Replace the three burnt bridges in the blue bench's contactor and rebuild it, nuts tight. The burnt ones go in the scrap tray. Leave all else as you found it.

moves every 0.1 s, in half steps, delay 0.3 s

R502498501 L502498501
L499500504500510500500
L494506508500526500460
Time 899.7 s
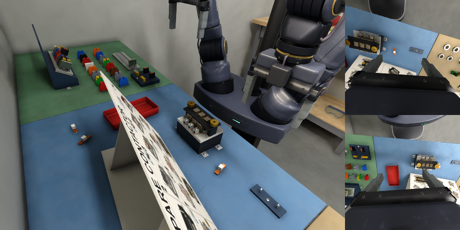C538 R514545411500600500567500426110e528500487 L560568341500600500567500426110e629501377

L488510513500552500460
R500500503 L483514517500578500460
L480516520500594500460
L478516524500600500468
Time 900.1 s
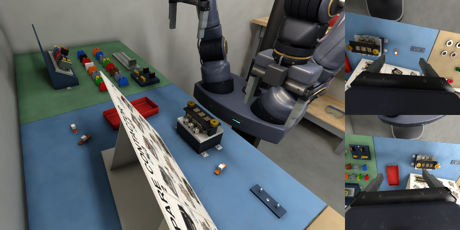C538 R514545411500600500567500426110e528500487 L559569342500600500556500417089e628501377

L478516524499602502500
L478516524499602502500
L478516524500604500500
L476516522500604500500
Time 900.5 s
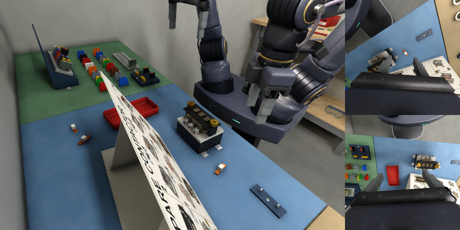C538 R514545411500600500567500426110e528500487 L554572346500600500489500401053e626501375

L478516524500604500500
L478516524500604500500
L479516522500602500500
L478516524500604500500
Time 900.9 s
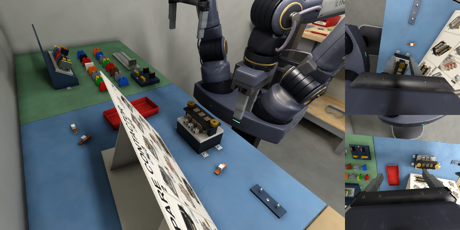C538 R514545411500600500567500426110e528500487 L549576351500600500422500438038e623502373

L478516524500602500500
L478516524500602500500
L478516524502604501500
L476516522502604501500
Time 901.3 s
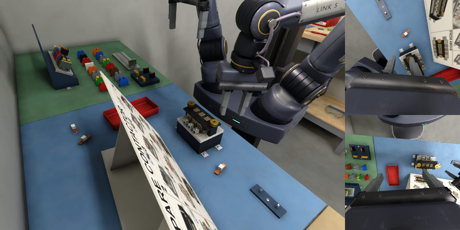C538 R514545411500600500567500426110e528500487 L544580356501600500400501509038e619503370

L480516520499590502500
L486516517499570502500
L492512511500546500500
L498508503500518500500
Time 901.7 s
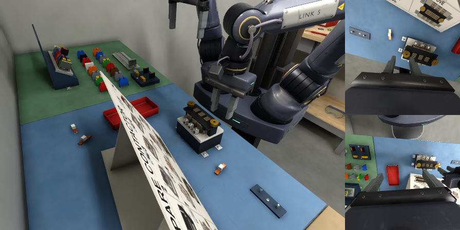C538 R514545411500600500567500426110e528500487 L538584360500600500435500576038e615506366

L500504500500504500500
hold
hold
hold
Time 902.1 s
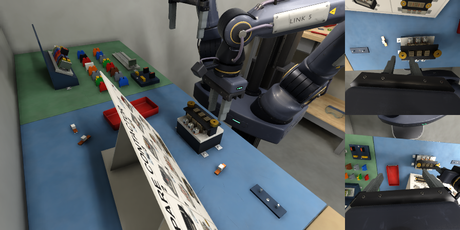C538 R514545411500600500567500426110e528500487 L537587362500600500458500591038e612507363

hold
L503498502
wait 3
L500510503
L500524503
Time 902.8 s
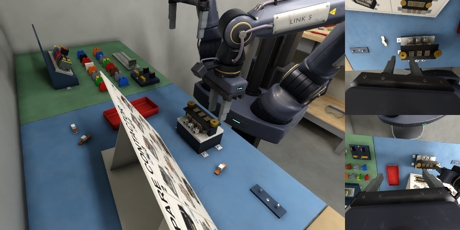C538 R514545411500600500567500426110e528500487 L537587362500600500458500591038e612507363

L500528503
L502526501
L502518501
L502512501500500500476
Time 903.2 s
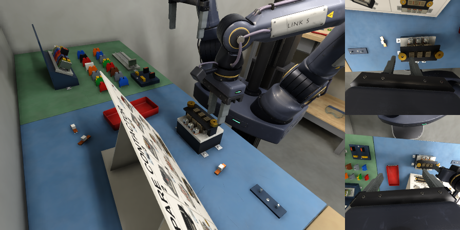C538 R514545411500600500567500426110e528500487 L537590362500600500458500591038e612507363

L502506501
L502502501500498500500
L502500501499486502500
L500500503499468502500
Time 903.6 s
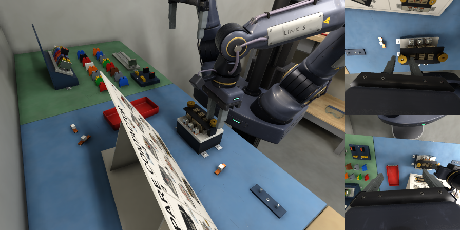C538 R514545411500600500567500426110e528500487 L537594362501600500458500591037e610508362

L500500503500434500500
L500500503500402500500
L502500501500390500500
L502500501500388500500
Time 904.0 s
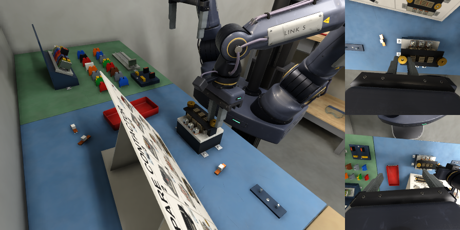C538 R514545411500600500567500426110e528500487 L537594362500600500443500582024e610508362

L502500501500386500500
L502500501500388500500
L502500501500388500500
L502498501500388500500
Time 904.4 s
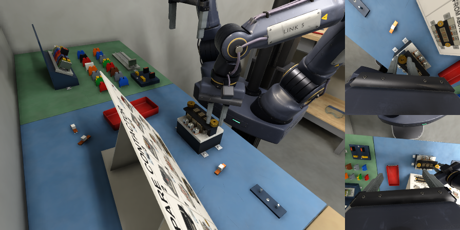C538 R514545411500600500567500426110e528500487 L537594362500600500401500514024e609506366

L503498502500386500500
L503498502500384500500
L503498502500386500500
L503498502500388500500
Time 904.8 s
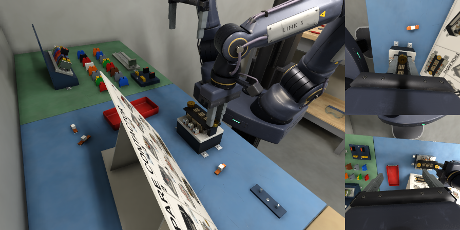C538 R514545411500600500567500426110e528500487 L536594362500600500424500435024e608504370

L503498502500386500500
L505498504500386500500
L505498504500388500500
L505498504501388498500
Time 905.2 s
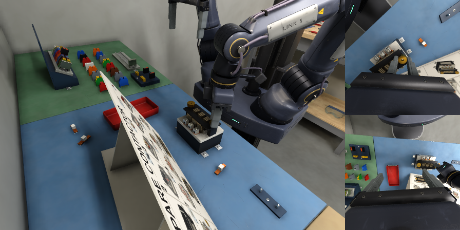C538 R514545411500600500567500426110e528500487 L536594362500600500499500400024e607503373

L505498504501386498500
L504498505501388498500
L504498505500388500500
L504498505500386500500
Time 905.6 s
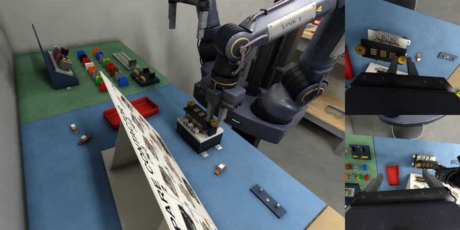C538 R514545411500600500567500426110e528500487 L536594362500600500574500433024e606502377

L504498505503384500500
L504498505502388501500
L501498506500388500500
L501498506500390500500
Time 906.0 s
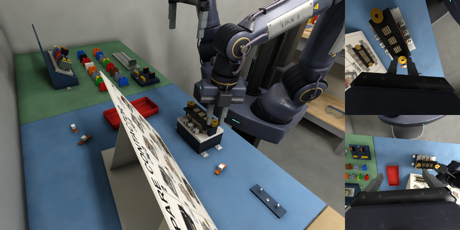C538 R514545411500600500567500426110e528500487 L537594362500600499599500512024e605501381

L501498506500402500500
L501498506502422501510
L502498504502456501500
L502498504500492500500
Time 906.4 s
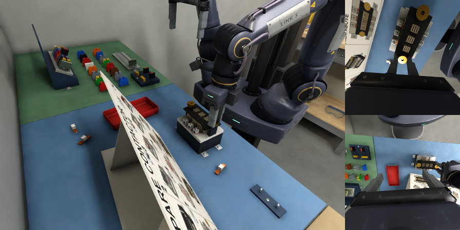C538 R514545411500600500567500426110e528500487 L537594362500600500559500581024e603500386

L500498503500532500500
L499500502500564500500
L500500500500592500500
L503498500500610500500
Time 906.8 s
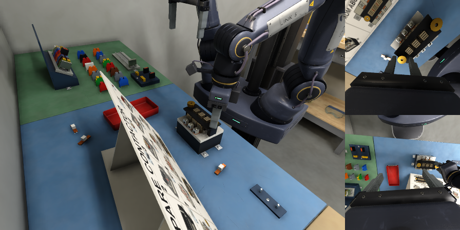C538 R514545411500600500567500426110e528500487 L537594362500600500539500592034e602499388

L503498500500616500500
L502498501500620500500
L502498501500622500500
L502498501500618500500
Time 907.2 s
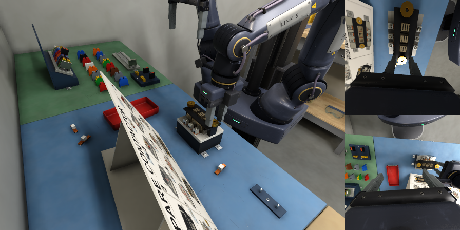C538 R514545411500600500567500426110e528500487 L537594362500600500590500544034e603500384

L502500501500618500500
L502500501500618500500
L502500501500618500500
L502498501500620500500
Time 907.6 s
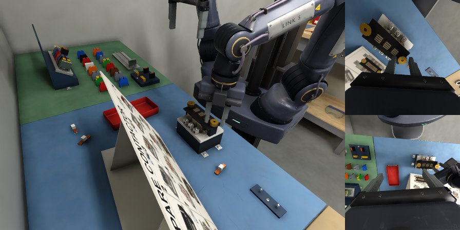C538 R514545411500600500567500426110e528500487 L537594362500600500590500457034e605501379

L502498501500618500500
L502498501500620500500
L502500501500616500500
L502500501500618500500
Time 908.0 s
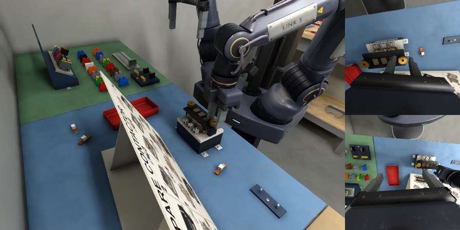C538 R514545411500600500567500426110e528500487 L537594362500600500523500403034e607502375

L502498501500620500500
L502498501500620500500
L502500501499620502500
L502500501499616502500
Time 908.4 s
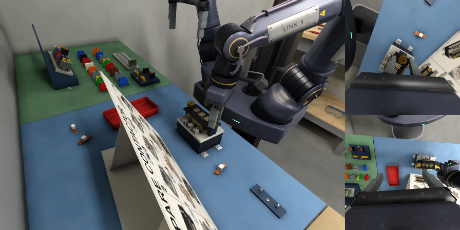C538 R514545411500600500567500426110e528500487 L537594362500600500440500420034e608504371

L502498501500620500500
L502498501500616500500
L502500501500620500500
L502500501500618500486
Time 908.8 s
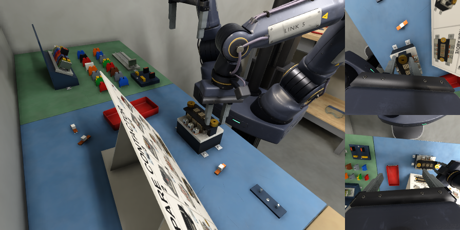C538 R514545411500600500567500426110e528500487 L537594362500600500400500497034e609505367

L502498501500604500500
L502498501500582500500
L502498501500546500500
L500500503500516500500
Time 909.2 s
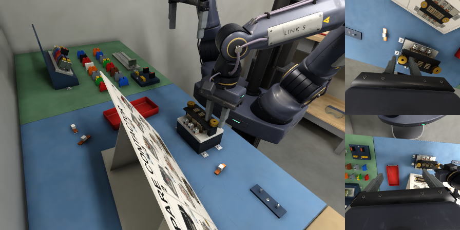C538 R514545411500600500567500426110e528500487 L537594362500600500434500575034e610508363

hold
hold
L500498503500500500495
hold
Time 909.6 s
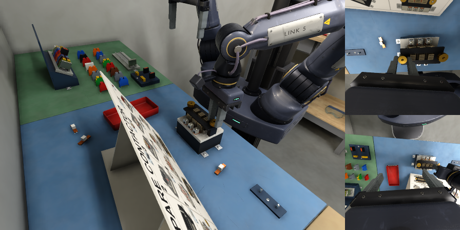C538 R514545411500600500567500426110e528500487 L537594362500600500458500591025e610509361

hold
L500500503500466500500
L500500503499430502500
L500500503499406502500
L500500503500390500500
L502500501500382500500
L502500501500380500500
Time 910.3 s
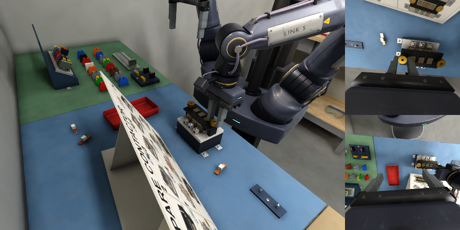C538 R514545411500600500567500426110e528499487 L537594362500600500437500578025e610508362

L502500501500380500500
L502500501500382500500
L502500501500380500500
L502500501500380500500
